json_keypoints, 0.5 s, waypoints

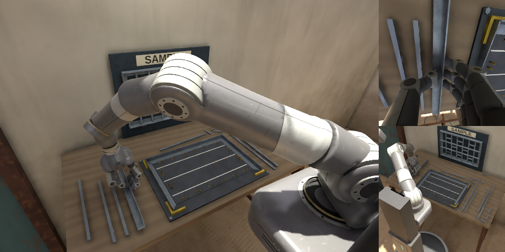R 544 404 45, -5 -17 -98, 7 -98 17, 0, tips 0 -9 174, 30 11 178, 0 11 178, -30 10 177. Base. Camera -67 455 680, 75 -39 -53, -44 -90 3
{"arm": {"points": [549.5, 424.8, 163.6, 542.9, 414.3, 43.8, 544.4, 394.6, 47.1], "thumb": [0.0, -9.3, 174.2], "index": [30.3, 11.2, 177.9], "middle": [0.0, 10.8, 177.8], "ring": [-30.3, 10.4, 177.2]}, "base": [0.0, 0.0, 0.000]}

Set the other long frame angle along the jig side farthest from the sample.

{"arm": {"points": [545.2, 421.3, 151.8, 543.0, 413.3, 31.7, 544.4, 393.6, 34.7], "thumb": [0.0, 11.1, 162.7], "index": [30.3, -1.7, 172.2], "middle": [0.0, -2.1, 172.1], "ring": [-30.3, -1.1, 172.4]}, "base": [0.1, 0.0, 0.000]}
